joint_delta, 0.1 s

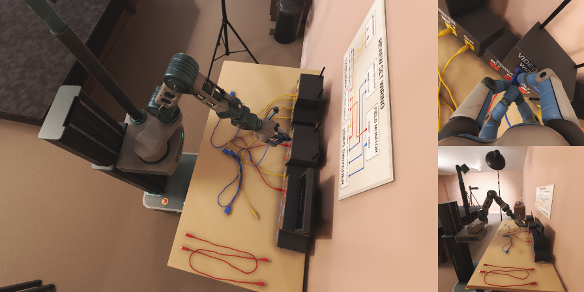R joints -64 74 26 120 -8 -10 89, 650 104 105, 70 1 -71, -9 -99 -10, 1, tips 0 -10 158, 31 0 157, 0 10 157, 8 0 142. Torso joints 574. Base. Camera 506 -336 1064, -13 36 -92, 99 11 -10

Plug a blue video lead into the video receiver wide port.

R490509509512503449499499t500507495i500500500m500492496r499500501 B500500500
